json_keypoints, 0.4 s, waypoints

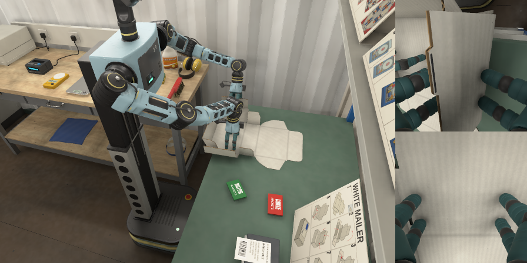R 431 102 876, 0 0 -100, 2 100 0, 95, tips 19 -57 131, 19 55 131, -19 55 132, -19 -56 131. L 410 292 940, -1 -42 -91, 3 91 -42, 40, tips 19 28 112, 19 -28 113, -19 -28 112, -19 28 112. Base. Camera 563 -888 1846, -22 71 -67, 97 25 -6
{"right": {"points": [430.1, 101.1, 995.8, 429.6, 44.1, 875.6, 431.7, 159.2, 876.1], "thumb": [18.8, -56.6, 131.1], "index": [18.6, 54.7, 131.4], "middle": [-18.6, 54.6, 131.6], "ring": [-18.6, -56.4, 131.2]}, "left": {"points": [410.9, 341.8, 1049.0, 410.9, 319.1, 927.4, 409.2, 264.6, 952.4], "thumb": [18.6, 28.1, 112.3], "index": [18.6, -28.0, 112.7], "middle": [-18.6, -27.9, 112.5], "ring": [-18.6, 28.2, 112.4]}, "base": [0.0, 0.0, 0.000]}

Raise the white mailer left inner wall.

{"right": {"points": [430.3, 97.9, 982.4, 429.3, 39.9, 862.3, 431.8, 156.4, 862.5], "thumb": [18.8, -56.0, 132.0], "index": [18.6, 55.4, 132.0], "middle": [-18.6, 56.7, 131.6], "ring": [-18.6, -55.9, 132.1]}, "left": {"points": [411.7, 290.8, 1063.4, 411.0, 266.7, 942.1, 409.3, 212.7, 967.5], "thumb": [18.6, 27.8, 112.1], "index": [18.6, -28.0, 112.8], "middle": [-18.6, -28.1, 112.9], "ring": [-18.6, 27.5, 112.6]}, "base": [0.0, -0.1, 0.000]}
